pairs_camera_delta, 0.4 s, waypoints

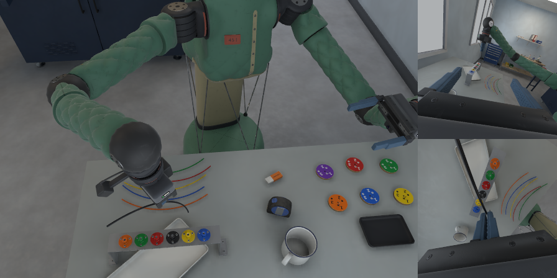R -112 135 717, 7 58 81, -66 -58 48, 3. L 380 -33 773, -97 23 -9, -24 -81 54, 110. Camera 942, 0 -62 -78

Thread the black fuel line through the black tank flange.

R: position x=-4 y=+11 z=-15 rotation rx=-3.4 ry=-5.4 rz=+0.5 grip=+3 | L: position x=-1 y=+1 z=+1
